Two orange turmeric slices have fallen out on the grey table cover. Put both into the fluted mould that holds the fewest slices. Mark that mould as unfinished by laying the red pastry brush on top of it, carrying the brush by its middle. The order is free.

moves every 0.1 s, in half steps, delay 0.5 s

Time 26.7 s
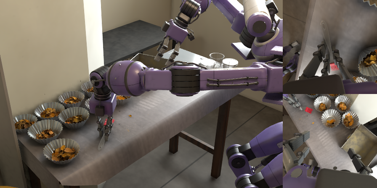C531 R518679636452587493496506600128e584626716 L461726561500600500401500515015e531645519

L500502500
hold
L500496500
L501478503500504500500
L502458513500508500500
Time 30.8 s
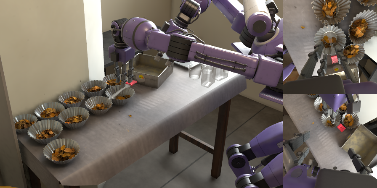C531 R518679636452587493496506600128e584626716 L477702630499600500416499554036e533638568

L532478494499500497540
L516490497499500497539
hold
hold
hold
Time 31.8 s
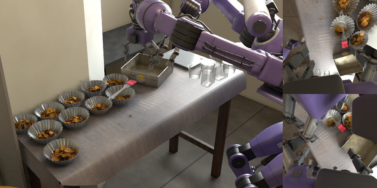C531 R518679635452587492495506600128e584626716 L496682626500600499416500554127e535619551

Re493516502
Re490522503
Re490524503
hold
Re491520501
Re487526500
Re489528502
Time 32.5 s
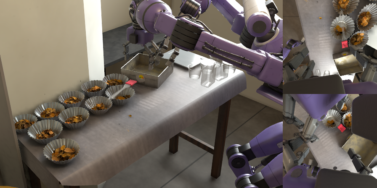C531 R518679635452587492495506600128e583628717 L496682626500600499416500554127e535619551

Re489530502
Re487528500
R497502503e487528500
Re484536498
Re480544497
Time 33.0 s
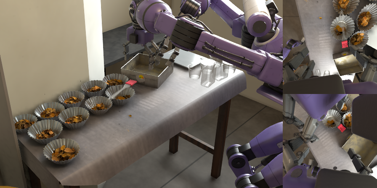C531 R518679635452587492495506600128e581634717 L496682626500600499416500554127e535619551

Re479548493 Le503494497
Re475554491
R504500501e476552489
R521498495e484526492
R534494487e486504491
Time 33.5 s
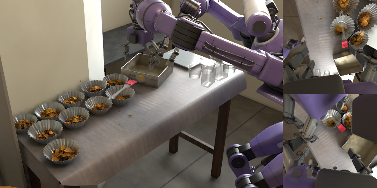C531 R518679635452587492495506600128e577642717 L496682626500600499416500554127e535619551

R535490485
R527494488
R522496491e487508493
R522494486e451564466
R520496490e431608444
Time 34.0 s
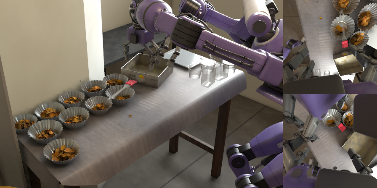C531 R520679635452587493495506600128e572654716 L496682626500600499416500554128e535618551

Re457574459
hold
R499500502
hold
hold
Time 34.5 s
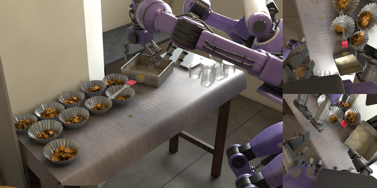C531 R527677632451587493495506600128e566659711 L496682625500600499416500555128e535618551

R500500500
hold
hold
hold
hold
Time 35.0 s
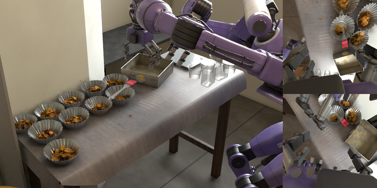C531 R529677631452587493495506600128e561668707 L496682625500600499416500555128e535618551

hold
hold
hold
hold
hold
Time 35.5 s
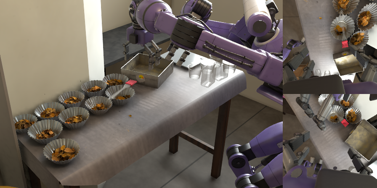C531 R529677631452587493495506600128e561668707 L496682625500600499416500555128e535618551

hold
hold
hold
hold
hold
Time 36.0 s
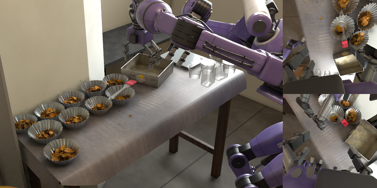C531 R529677631452587493495506600128e561668706 L496682625500600499416500555128e535618551

done
